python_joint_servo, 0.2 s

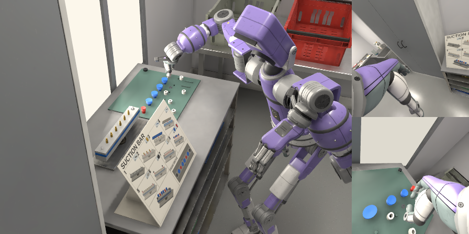R joints 104 114 -94 116 54 -88 119, 225 -610 892, 0 0 -100, -35 -94 0, 10, tips 17 29 106, 18 64 108, 6 43 74, -10 40 66. L joints 113 69 -26 103 80 -115 23, 434 388 1221, 0 0 -100, -100 0 0, 96, tips 15 12 123, 21 -106 124, 4 -106 125, -13 -107 122. Torso joints 395. Base. Camera 1072 984 2033, -38 -69 -62, -87 49 0
right.servo_j([1.814, 1.991, -1.642, 2.033, 0.936, -1.538, 2.081])
right.gripper.move(0.010)
right.move_thumb(0.017, 0.029, 0.106)
right.move_index(0.018, 0.064, 0.108)
right.move_middle(0.006, 0.043, 0.074)
right.move_ring(-0.010, 0.040, 0.066)
left.servo_j([1.977, 1.211, -0.458, 1.790, 1.403, -2.002, 0.402])
left.gripper.move(0.096)
left.move_thumb(0.015, 0.012, 0.123)
left.move_index(0.021, -0.106, 0.124)
left.move_middle(0.004, -0.106, 0.125)
left.move_ring(-0.013, -0.107, 0.122)
torso.move(0.395)
base.move(0.000, 0.000, 0.000)

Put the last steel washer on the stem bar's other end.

right.servo_j([1.797, 1.996, -1.758, 1.971, 0.910, -1.440, 2.162])
right.move_thumb(0.017, 0.028, 0.106)
right.move_index(0.017, 0.064, 0.108)
left.servo_j([1.976, 1.211, -0.459, 1.790, 1.402, -2.001, 0.402])
